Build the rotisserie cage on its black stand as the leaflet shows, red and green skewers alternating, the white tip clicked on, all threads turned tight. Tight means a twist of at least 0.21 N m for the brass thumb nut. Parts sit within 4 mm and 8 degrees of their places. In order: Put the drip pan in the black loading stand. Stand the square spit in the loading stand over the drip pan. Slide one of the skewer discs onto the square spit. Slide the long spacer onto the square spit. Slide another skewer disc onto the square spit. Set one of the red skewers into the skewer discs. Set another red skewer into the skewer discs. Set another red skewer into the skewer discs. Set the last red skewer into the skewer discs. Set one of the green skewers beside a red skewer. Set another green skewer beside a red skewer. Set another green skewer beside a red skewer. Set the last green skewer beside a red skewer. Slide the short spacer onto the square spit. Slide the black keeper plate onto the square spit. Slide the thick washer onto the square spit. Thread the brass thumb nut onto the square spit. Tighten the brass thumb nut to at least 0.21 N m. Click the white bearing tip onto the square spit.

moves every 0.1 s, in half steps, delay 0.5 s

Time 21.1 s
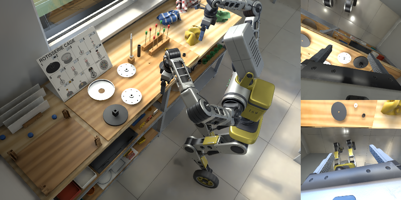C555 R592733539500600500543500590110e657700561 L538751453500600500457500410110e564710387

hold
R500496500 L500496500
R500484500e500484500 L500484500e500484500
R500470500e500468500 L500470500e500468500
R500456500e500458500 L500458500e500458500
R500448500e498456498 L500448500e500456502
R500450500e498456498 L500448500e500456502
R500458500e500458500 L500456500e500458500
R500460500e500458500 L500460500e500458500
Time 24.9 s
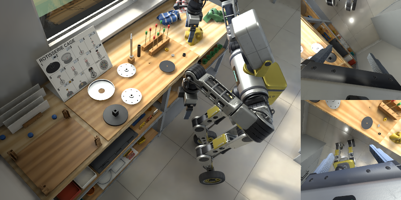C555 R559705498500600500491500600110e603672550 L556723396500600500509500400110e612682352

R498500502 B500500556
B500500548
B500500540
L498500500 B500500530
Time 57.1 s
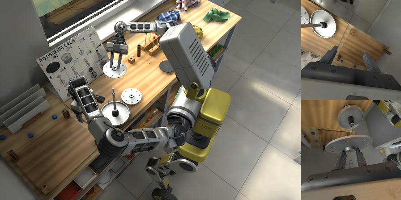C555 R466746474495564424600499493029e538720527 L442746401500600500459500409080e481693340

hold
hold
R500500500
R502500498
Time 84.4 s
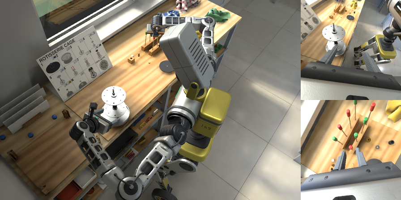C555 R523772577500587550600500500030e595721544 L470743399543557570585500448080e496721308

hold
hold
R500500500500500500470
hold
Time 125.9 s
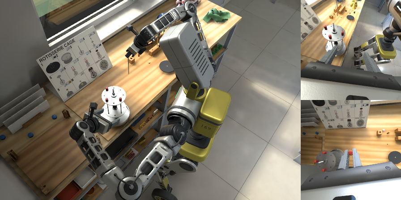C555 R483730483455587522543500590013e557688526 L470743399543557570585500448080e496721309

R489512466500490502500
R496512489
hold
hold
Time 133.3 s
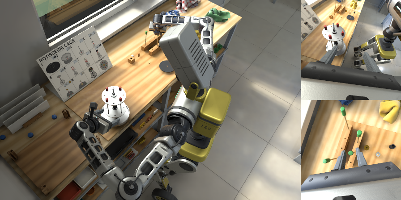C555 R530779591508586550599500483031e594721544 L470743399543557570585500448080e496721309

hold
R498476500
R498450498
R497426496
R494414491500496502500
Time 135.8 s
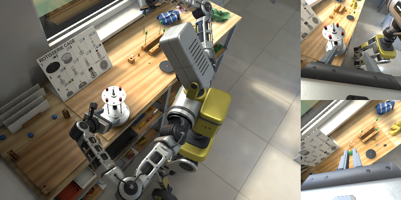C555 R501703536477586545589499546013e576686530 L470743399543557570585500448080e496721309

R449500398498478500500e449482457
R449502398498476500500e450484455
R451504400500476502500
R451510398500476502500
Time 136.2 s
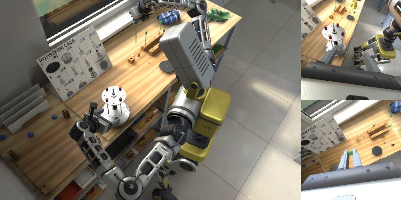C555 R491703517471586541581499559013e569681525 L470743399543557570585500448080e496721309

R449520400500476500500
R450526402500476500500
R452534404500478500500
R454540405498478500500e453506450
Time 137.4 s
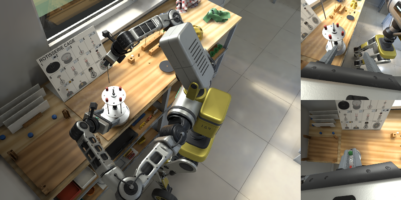C555 R458719450454587520539499592013e532681492 L470743399543557570585500448080e496721309

R500500502
hold
hold
R500500500
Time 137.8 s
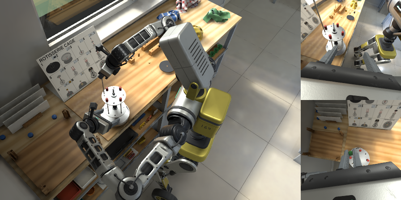C555 R455726442453587517533500594013e528684487 L470743399543557570585500448080e496721309

R500504500
R500512502
R498522502498500500500
R498530502
R500546502
R500566500
R500580500
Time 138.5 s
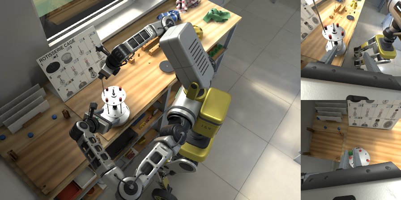C555 R455727442453587517533500594013e527685488 L470743399543557570585500448080e496721309

R500586500
R500578500
R502564500
R502550500
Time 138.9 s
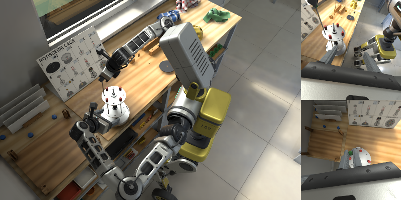C555 R455735443453587516533501594013e526689490 L470743399543557570585500448080e496721309

R500540500
R498532500
R500528500
R502518500e499500496
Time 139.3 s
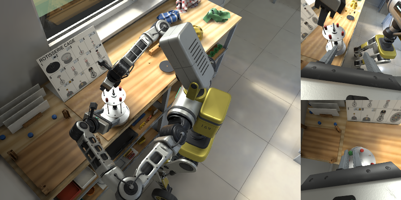C555 R455753443453587516533501594013e522695492 L470743399543557570585500448080e496721309

hold
R500500500
hold
hold
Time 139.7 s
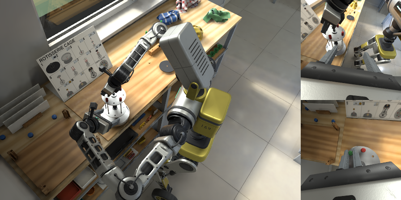C555 R455760443453587516533501594013e521697492 L470743399543557570585500448080e496721309

R500500500500500500511
hold
hold
hold
R505488497
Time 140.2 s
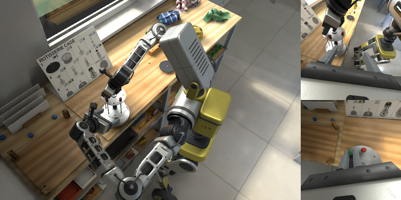C555 R455763443453587516533501594013e521697491 L470743399543557570585500448080e496721309

R517468494
R530450508500504500507
R544444534500512500500
R549448561500520500500
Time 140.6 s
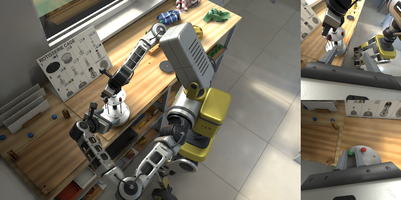C555 R455763443453587516533501594024e521697491 L470743399543557570585500448080e496721309

R550460584500524498500
R548466596500528498500
R548470598502530500500
R548474598502528500500e560482555
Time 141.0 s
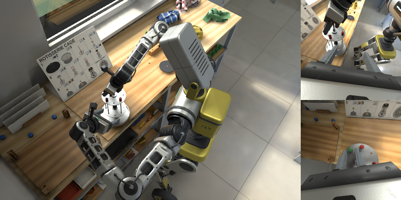C555 R459755444453587517536501593031e525692495 L470743398543557570585500448080e496721309

R549478600500528498500e562488555
R549482602500530498500e562496555
R549486600502530500500e561502551
R549490600502528500500e563508548
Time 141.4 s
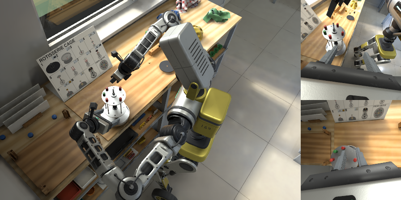C555 R470746462457587525552501585031e537687508 L470743399543557570585500448080e496721309

R549494600500528498500e564512546
R551498600500528498500
R551500600502528500500
R549500600502530500500
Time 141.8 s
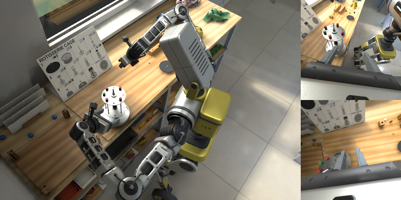C555 R480742481463587532567501574031e547685517 L470743399543557570585500448080e496721308

R551500600502530500500
R551500600502528500500e562526526
R550500598500528500500e560526523
R550498598500528500500e555530519
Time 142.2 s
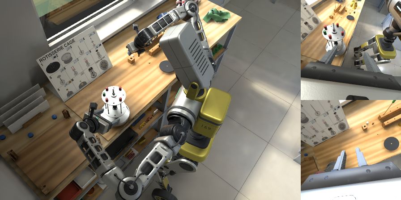C555 R492740506472587540583501556031e565689530 L470743399543557570585500448080e496721308

R550500598502528500500
R550506598502528498500
R550512598500528498500
R548518596500530500500
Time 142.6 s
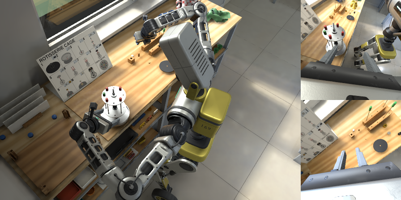C555 R503741528481587546593501537031e579696537 L470743399543557570585500448080e496721308

R548526594502530500500
R547534592502528500500e530530506
R547540590502528500500
R546544589502528500500
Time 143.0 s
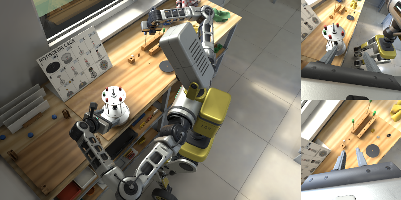C555 R514741549492587549599500517031e589704540 L470743399543557570585500448080e496721308

R546550587502528500500
R543550583502528500500e505532505
R541550581500526500500e497532507
R533546563500520502500e499522504
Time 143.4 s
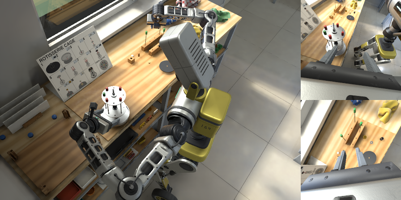C555 R523747567501587549600500497031e594710541 L470743399543557570585500448080e496721308

R517540535502510502500e498510502
R504526511502504500500e498504500
R500512502
hold
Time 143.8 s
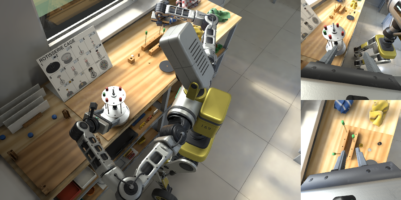C555 R534757586512587548597500476031e597716543 L470743399543557570585500448080e496721308

hold
hold
R501514506
R505528513
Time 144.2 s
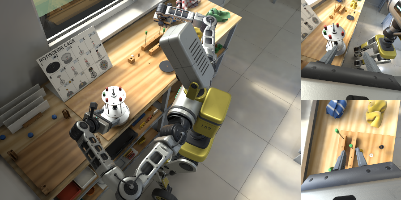C555 R538766595517587547594500466031e596719543 L470743399543557570585500448080e496721308

R506534519
R506534519
R506534517
R505530515
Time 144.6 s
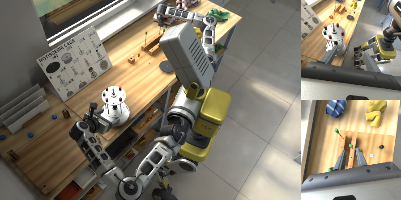C555 R538767596517586547594500466031e596719543 L470743399543557570585500448080e496721309

R505526513
R504520511
R504512507
hold
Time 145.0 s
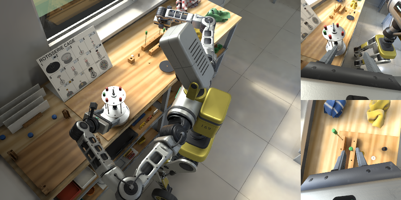C555 R540774599517586547594500466031e596721543 L470743399543557570585500448080e496721309

hold
R500500498500500500470
hold
hold
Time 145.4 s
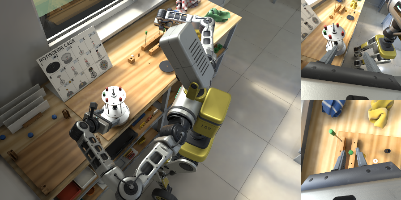C555 R541779602517586547594500466031e595722544 L470743399543557570585500448080e496721309

hold
hold
hold
R500476500
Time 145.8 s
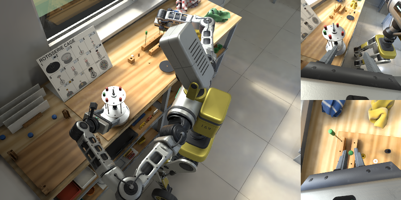C555 R541779602517586547594500466013e595722544 L470743399543557570585500448080e496721309

R500450500
R500428498500498500500
R496418493500496500500
R488414472500486500500
R478414451500476500500
R472416440500472500500
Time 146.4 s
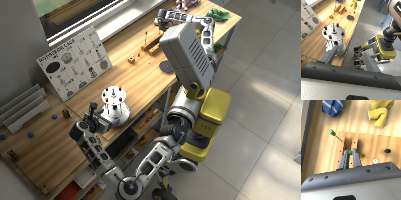C555 R541777602517586547594500466012e595722544 L470743399543557570585500448080e496721309

R469416437500470500500
R468418435500468498500
R468418433500468498500
R468418433500468500500
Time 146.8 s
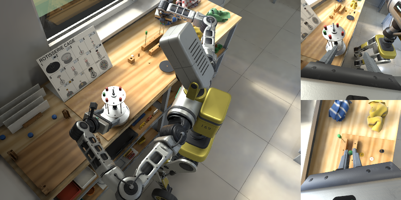C555 R539760599514587548596500471012e597719543 L470743399543557570585500448080e496721309

R468418433500468500500
R468420431498468500500
R465426428498468500500e482458491
R463436420500466500500e482458489
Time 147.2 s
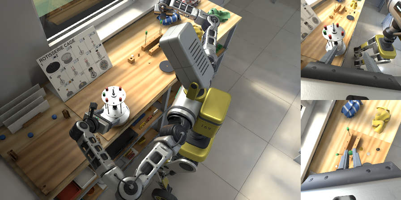C555 R532740584502586550600500497012e598715542 L470743399543557570585500448080e496721309

R462446414500466500500e477460488
R459462406500466500500
R455474401500466500500
R455488399500466500500
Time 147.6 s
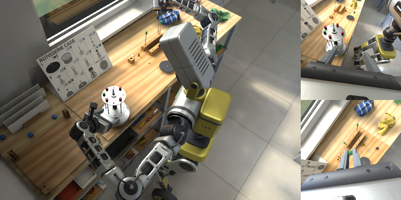C555 R525722569489587549598500521012e594707541 L470743399543557570585500448080e496721309

R455496399498466500500
R455500399498468500500e469470486
R457500397498468500500
R456500395500468500500
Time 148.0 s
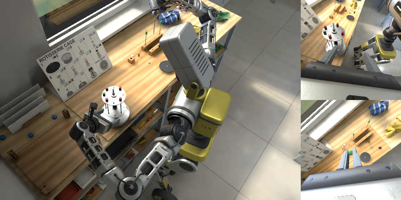C555 R517711549477586545589500546012e589700539 L470743399543557570585500448080e496721309

R457502397500468500500
R457502397498468500500e454470475
R457500397498468500500e453470471
R457500397500468500500e447472468
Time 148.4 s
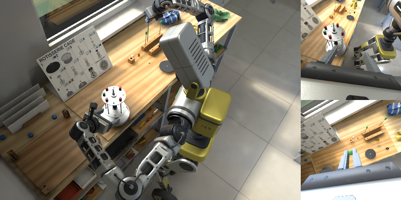C555 R507710527467586538575500566012e582694536 L470743399543557570585500448080e496721309

R457502397500468500500e444476466
R457504397498468500500e443480462
R459508396498468500500e443484461
R459512396500466500500e443488459
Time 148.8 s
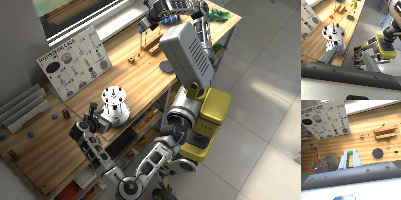C555 R499710507460586530559500580012e574689532 L470743399543557570585500448080e496721309

R459516396500466502500e442492457
R459522396498468502500e442498455
R459526398498468500500e441502453
R459526400500468500500
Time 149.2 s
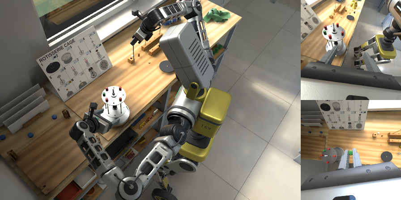C555 R488711481454587518536500593012e558682522 L470743399543557570585500448080e496721309

R461528400500468500500
R462528404500468500500
R466528413498472502500
R478528441498482502500
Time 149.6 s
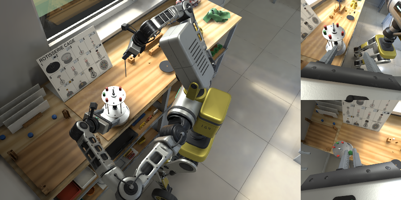C555 R479715458450587506512500599012e546681512 L470743399543557570585500448080e496721309

R490528471500490500500
R496516493500496500500
hold
R500500502
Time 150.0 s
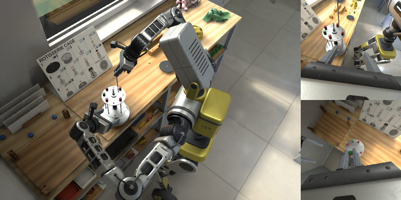C555 R471721437451587494488499599012e533684500 L470743399543557570585500448080e496721309

hold
hold
R500502500498500500500
R500504500498500502500
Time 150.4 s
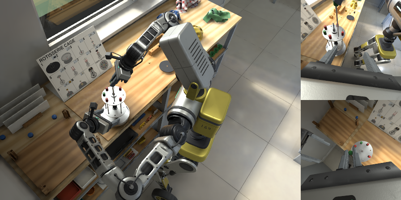C555 R468726431451587491481500598012e531686498 L470743399543557570585500448080e496721309

R500506500498500502500
R500508500498500502500
R500510500
R500512500
R500512500
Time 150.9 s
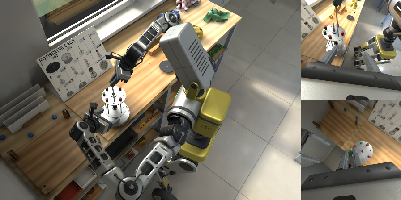C555 R469726431451587490481500598012e531686499 L470743399543557570585500448080e496721309

R500512500
R500510502
R500508502
R500504500
